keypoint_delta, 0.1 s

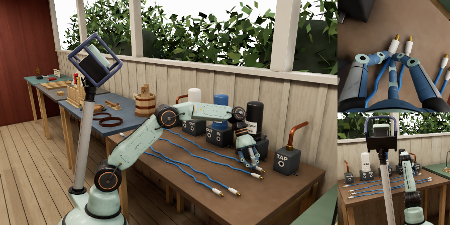R 381 581 1025, 24 84 -49, -84 -7 -53, 4, tips 0 -21 145, 4 1 146, -5 -1 146. Base. Camera 607, -1 29 96, 100 2 0

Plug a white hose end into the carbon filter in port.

R489455498538503528482498482t500528484i465481464m537482464 B500500500
